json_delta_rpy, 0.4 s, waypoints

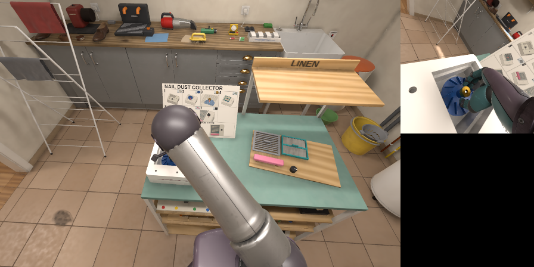R 525 327 57, 0 -2 -100, 85 53 -1, 30, tips 15 24 125, 24 69 125, 6 70 125, -10 40 66, -21 40 59. Base. Camera 20 159 846, 64 3 -76, 4 -100 0

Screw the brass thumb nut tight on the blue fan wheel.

{"arm": {"position": {"x": 1.1, "y": 1.8, "z": 3.3}, "rotation": {"roll": 1.1, "pitch": -0.4, "yaw": 30.8}, "thumb": {"thumb_x": -0.1, "thumb_y": -0.5, "thumb_z": 0.0}, "index": {"index_x": 0.0, "index_y": 0.1, "index_z": 0.0}, "middle": {"middle_x": 0.0, "middle_y": 0.1, "middle_z": 0.0}, "ring": {"ring_x": 0.0, "ring_y": 0.0, "ring_z": -0.4}, "little": {"little_x": 0.2, "little_y": 0.0, "little_z": 0.2}}, "base": {"forward": -0.2, "left": 0.1, "turn_left": 0.0}}
